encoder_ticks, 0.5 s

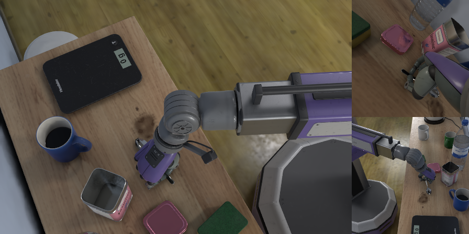R joints -16 88 76 16 -69 -41, 608 214 -4, -14 -18 -97, 58 78 -23, 0, tips 18 38 104, 20 54 102, 7 31 73, -8 29 66, -17 31 57. Torso joints 540. Camera 516 449 851, 11 -41 -91, -97 -24 -1
1867,3045,76,2228,1259,1586,0,18,38,104,20,54,102,7,31,73,-8,29,66,-17,31,57,540

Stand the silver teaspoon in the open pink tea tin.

1915,3069,106,2348,1134,1619,0,18,43,101,21,49,99,7,32,71,-8,28,63,-16,30,58,540
